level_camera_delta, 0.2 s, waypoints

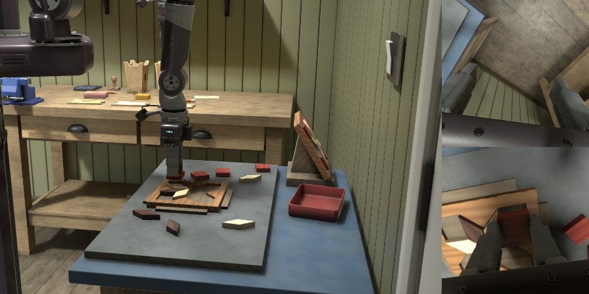R -111 414 1278, 1 100 0, 14 0 99, 38. L -166 145 1720, 0 100 0, -32 0 95, 94. Base. Camera 488, 0 27 96, 100 -1 0

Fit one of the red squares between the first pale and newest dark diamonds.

R500503498500500500497 L500500501500500500500 B500500500
